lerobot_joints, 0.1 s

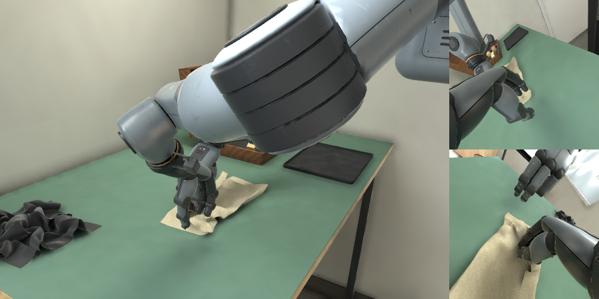R joints 74 20 -123 66 -6 15 84, 491 87 798, 0 -1 -100, 7 100 -1, 4, tips 17 37 124, 24 57 125, 6 58 125, -13 40 67. L joints 15 65 -43 111 92 -55 -64, 418 211 852, -1 -1 -100, 2 100 -1, 40, tips 17 -19 124, 26 -75 124, 6 -75 124, -13 -40 67. Torso joints 761. Base. Camera 43 745 1224, 48 -81 -34, -85 -52 4
{"right_j1.pos": 74.1, "right_j2.pos": 20.0, "right_j3.pos": -123.0, "right_j4.pos": 66.0, "right_j5.pos": -6.1, "right_j6.pos": 14.6, "right_j7.pos": 84.3, "right_grip.pos": 4, "right_thumb_x.pos": 16.7, "right_thumb_y.pos": 37.0, "right_thumb_z.pos": 124.0, "right_index_x.pos": 24.3, "right_index_y.pos": 56.6, "right_index_z.pos": 125.1, "right_middle_x.pos": 5.6, "right_middle_y.pos": 58.2, "right_middle_z.pos": 124.6, "right_ring_x.pos": -13.1, "right_ring_y.pos": 40.3, "right_ring_z.pos": 66.7, "left_j1.pos": 15.4, "left_j2.pos": 64.9, "left_j3.pos": -42.7, "left_j4.pos": 110.8, "left_j5.pos": 92.4, "left_j6.pos": -55.4, "left_j7.pos": -64.2, "left_grip.pos": 42, "left_thumb_x.pos": 16.9, "left_thumb_y.pos": -18.6, "left_thumb_z.pos": 123.6, "left_index_x.pos": 26.1, "left_index_y.pos": -75.3, "left_index_z.pos": 124.4, "left_middle_x.pos": 5.6, "left_middle_y.pos": -74.9, "left_middle_z.pos": 124.3, "left_ring_x.pos": -13.1, "left_ring_y.pos": -40.2, "left_ring_z.pos": 66.5, "t1.pos": 761.2, "forward.pos": 0.0, "left.pos": 0.0, "turn_left.pos": 0.0}

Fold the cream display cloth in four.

{"right_j1.pos": 73.9, "right_j2.pos": 20.3, "right_j3.pos": -123.0, "right_j4.pos": 66.0, "right_j5.pos": -6.1, "right_j6.pos": 14.7, "right_j7.pos": 84.1, "right_grip.pos": 1, "right_thumb_x.pos": 16.7, "right_thumb_y.pos": 43.0, "right_thumb_z.pos": 123.5, "right_index_x.pos": 23.3, "right_index_y.pos": 50.1, "right_index_z.pos": 124.6, "right_middle_x.pos": 5.6, "right_middle_y.pos": 53.2, "right_middle_z.pos": 124.6, "right_ring_x.pos": -13.1, "right_ring_y.pos": 40.3, "right_ring_z.pos": 67.2, "left_j1.pos": 15.4, "left_j2.pos": 64.9, "left_j3.pos": -42.7, "left_j4.pos": 110.8, "left_j5.pos": 92.4, "left_j6.pos": -55.5, "left_j7.pos": -64.2, "left_grip.pos": 42, "left_thumb_x.pos": 16.8, "left_thumb_y.pos": -18.7, "left_thumb_z.pos": 123.6, "left_index_x.pos": 26.1, "left_index_y.pos": -75.7, "left_index_z.pos": 124.5, "left_middle_x.pos": 5.6, "left_middle_y.pos": -74.9, "left_middle_z.pos": 124.3, "left_ring_x.pos": -13.3, "left_ring_y.pos": -40.2, "left_ring_z.pos": 66.7, "t1.pos": 761.2, "forward.pos": 0.0, "left.pos": 0.0, "turn_left.pos": 0.0}
